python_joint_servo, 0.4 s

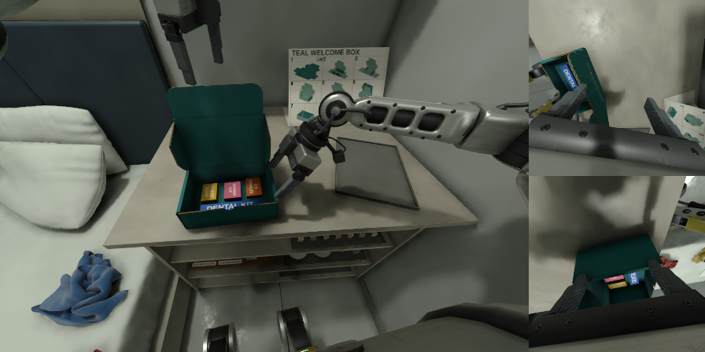R joints 84 53 -88 110 -78 61 -33, 422 -110 84, 3 52 -86, -100 8 1, 100. L joints 114 -1 -88 40 -81 102 -82, 562 23 309, 16 -1 -99, 82 -56 14, 95. Torso joints 340. Base. Head -11 46. Camera 117 -16 415, 68 -14 -72, -20 -98 0
right.servo_j([1.460, 0.929, -1.542, 1.924, -1.360, 1.070, -0.570])
right.gripper.move(0.100)
left.servo_j([1.989, -0.012, -1.538, 0.702, -1.415, 1.780, -1.425])
left.gripper.move(0.095)
torso.move(0.340)
base.move(0.000, 0.000, 0.000)
head.move(-0.199, 0.800)

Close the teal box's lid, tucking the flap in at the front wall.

right.servo_j([1.451, 0.919, -1.561, 1.922, -1.395, 1.064, -0.560])
left.servo_j([1.962, 0.054, -1.526, 0.852, -1.383, 1.798, -1.333])
torso.move(0.339)
head.move(-0.198, 0.799)
